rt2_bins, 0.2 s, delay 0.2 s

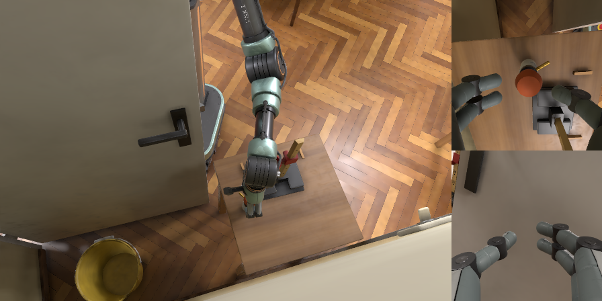R 343 -74 166, 68 74 2, 66 -62 43, 24, tips 0 -21 145, 12 20 147, -12 20 146. L 513 427 140, 3 -3 -100, -93 -38 -2, 56, tips 0 37 136, 12 -36 137, -12 -36 137. Base. Camera 778 397 1141, -37 -7 -93, -23 97 2

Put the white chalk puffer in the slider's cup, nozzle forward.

0 128 128 128 128 128 128 206 128 128 128 128 128 128 128 128 128 128 128 128 128 128 128 140 128 128 128 128 128 128 128 128 128 128 128 128
